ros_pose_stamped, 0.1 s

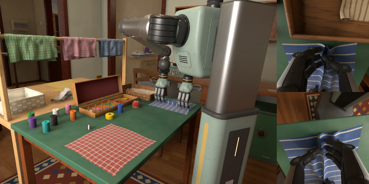R 254 -68 17, -2 2 -100, -51 86 3, 12, tips 0 -15 143, 23 15 146, 0 15 146, -23 15 146. L 396 16 17, -1 2 -100, 51 -86 -2, 0, tips 0 6 142, 23 -11 145, 0 -12 146, -23 -6 145. Base. Camera -609 633 389, 88 -39 -27, -40 -92 4
right_pose: {position: {x: 0.2541, y: -0.0681, z: 0.0169}, orientation: {x: 0.265, y: -0.964, z: -0.012, w: 0.007}}
right_gripper: {position: 0.0123}
right_thumb: {thumb_x: 0.0000, thumb_y: -0.0153, thumb_z: 0.1434}
right_index: {index_x: 0.0230, index_y: 0.0152, index_z: 0.1459}
right_middle: {middle_x: 0.0000, middle_y: 0.0148, middle_z: 0.1458}
right_ring: {ring_x: -0.0230, ring_y: 0.0146, ring_z: 0.1457}
left_pose: {position: {x: 0.3955, y: 0.0161, z: 0.0165}, orientation: {x: -0.964, y: -0.264, z: 0.005, w: 0.009}}
left_gripper: {position: 0.0002}
left_thumb: {thumb_x: 0.0000, thumb_y: 0.0055, thumb_z: 0.1424}
left_index: {index_x: 0.0230, index_y: -0.0106, index_z: 0.1448}
left_middle: {middle_x: 0.0000, middle_y: -0.0124, middle_z: 0.1455}
left_ring: {ring_x: -0.0230, ring_y: -0.0057, ring_z: 0.1447}
base: {forward: 0.0000, left: 0.0000, turn_left: 0.000}

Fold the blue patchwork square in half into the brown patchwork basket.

right_pose: {position: {x: 0.2543, y: -0.0690, z: 0.0117}, orientation: {x: 0.265, y: -0.964, z: -0.010, w: 0.008}}
right_gripper: {position: 0.0000}
right_thumb: {thumb_x: 0.0000, thumb_y: -0.0054, thumb_z: 0.1404}
right_index: {index_x: 0.0230, index_y: 0.0112, index_z: 0.1449}
right_middle: {middle_x: 0.0000, middle_y: 0.0098, middle_z: 0.1448}
right_ring: {ring_x: -0.0230, ring_y: 0.0106, ring_z: 0.1446}
left_pose: {position: {x: 0.3959, y: 0.0154, z: 0.0134}, orientation: {x: -0.964, y: -0.264, z: 0.005, w: 0.008}}
left_gripper: {position: 0.0000}
left_thumb: {thumb_x: 0.0000, thumb_y: 0.0010, thumb_z: 0.1404}
left_index: {index_x: 0.0230, index_y: -0.0101, index_z: 0.1444}
left_middle: {middle_x: 0.0000, middle_y: -0.0069, middle_z: 0.1445}
left_ring: {ring_x: -0.0230, ring_y: -0.0047, ring_z: 0.1440}
